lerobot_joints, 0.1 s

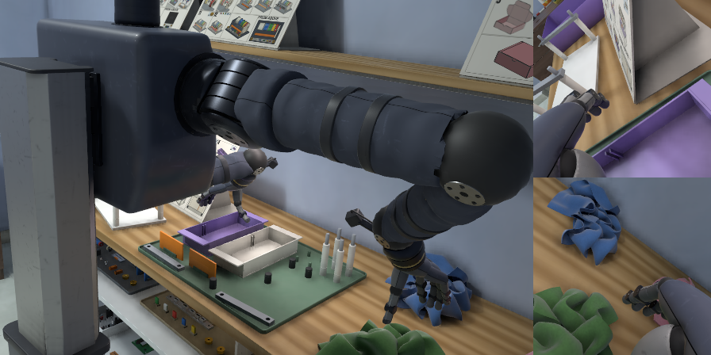R joints 54 95 -98 129 13 -42 87, 359 -403 152, 0 0 -100, 98 -19 0, 96, tips 15 -12 123, 21 106 124, 4 106 125, -13 107 122, -28 104 102. L joints 26 6 -24 79 -22 -111 101, 534 240 82, 0 0 -100, -2 -100 0, 96, tips 15 36 107, 21 -130 107, 4 -130 109, -13 -128 106, -31 -120 89. Torso joints 829. Base. Camera -450 -694 653, 74 60 -31, 65 -76 8
{"right_j1.pos": 54.1, "right_j2.pos": 95.0, "right_j3.pos": -98.5, "right_j4.pos": 129.2, "right_j5.pos": 13.4, "right_j6.pos": -42.0, "right_j7.pos": 87.1, "right_grip.pos": 100, "right_thumb_x.pos": 15.0, "right_thumb_y.pos": -12.0, "right_thumb_z.pos": 123.1, "right_index_x.pos": 21.1, "right_index_y.pos": 105.6, "right_index_z.pos": 124.2, "right_middle_x.pos": 4.0, "right_middle_y.pos": 106.2, "right_middle_z.pos": 125.3, "right_ring_x.pos": -12.5, "right_ring_y.pos": 106.7, "right_ring_z.pos": 121.6, "right_little_x.pos": -28.1, "right_little_y.pos": 104.4, "right_little_z.pos": 102.2, "left_j1.pos": 25.9, "left_j2.pos": 5.7, "left_j3.pos": -24.1, "left_j4.pos": 78.6, "left_j5.pos": -21.8, "left_j6.pos": -111.0, "left_j7.pos": 100.9, "left_grip.pos": 100, "left_thumb_x.pos": 14.5, "left_thumb_y.pos": 36.4, "left_thumb_z.pos": 106.8, "left_index_x.pos": 20.7, "left_index_y.pos": -129.7, "left_index_z.pos": 106.7, "left_middle_x.pos": 4.0, "left_middle_y.pos": -130.0, "left_middle_z.pos": 108.6, "left_ring_x.pos": -12.8, "left_ring_y.pos": -128.2, "left_ring_z.pos": 105.6, "left_little_x.pos": -31.2, "left_little_y.pos": -120.0, "left_little_z.pos": 89.1, "t1.pos": 828.9, "forward.pos": 0.0, "left.pos": 0.0, "turn_left.pos": 0.0}

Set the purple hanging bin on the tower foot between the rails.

{"right_j1.pos": 54.1, "right_j2.pos": 95.0, "right_j3.pos": -98.5, "right_j4.pos": 129.2, "right_j5.pos": 13.5, "right_j6.pos": -42.0, "right_j7.pos": 87.1, "right_grip.pos": 100, "right_thumb_x.pos": 14.9, "right_thumb_y.pos": -11.9, "right_thumb_z.pos": 123.1, "right_index_x.pos": 21.1, "right_index_y.pos": 105.6, "right_index_z.pos": 124.3, "right_middle_x.pos": 3.9, "right_middle_y.pos": 106.2, "right_middle_z.pos": 125.3, "right_ring_x.pos": -12.6, "right_ring_y.pos": 106.7, "right_ring_z.pos": 121.6, "right_little_x.pos": -28.1, "right_little_y.pos": 104.3, "right_little_z.pos": 102.2, "left_j1.pos": 25.6, "left_j2.pos": 5.4, "left_j3.pos": -24.1, "left_j4.pos": 76.8, "left_j5.pos": -21.9, "left_j6.pos": -109.3, "left_j7.pos": 101.7, "left_grip.pos": 100, "left_thumb_x.pos": 15.5, "left_thumb_y.pos": 25.4, "left_thumb_z.pos": 114.8, "left_index_x.pos": 20.7, "left_index_y.pos": -118.7, "left_index_z.pos": 115.7, "left_middle_x.pos": 4.0, "left_middle_y.pos": -120.0, "left_middle_z.pos": 116.6, "left_ring_x.pos": -12.8, "left_ring_y.pos": -120.2, "left_ring_z.pos": 113.6, "left_little_x.pos": -28.2, "left_little_y.pos": -119.0, "left_little_z.pos": 91.1, "t1.pos": 828.8, "forward.pos": 0.0, "left.pos": 0.1, "turn_left.pos": 0.0}
